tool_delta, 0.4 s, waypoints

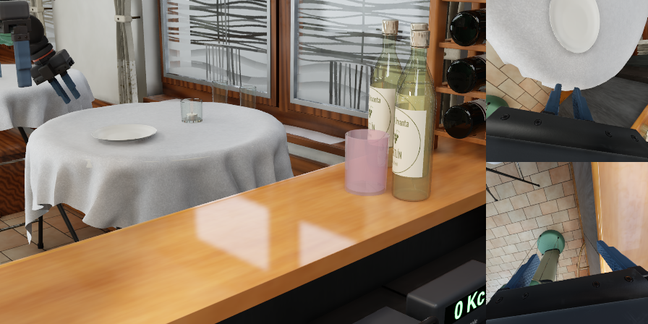R -390 182 1122, 0 100 0, 66 0 -76, 110. L -482 364 1864, 45 88 14, 89 -43 -15, 22. Camera 1629, 0 29 96, 100 1 0

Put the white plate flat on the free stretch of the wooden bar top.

R500501500500500500500 L534471541479521459500
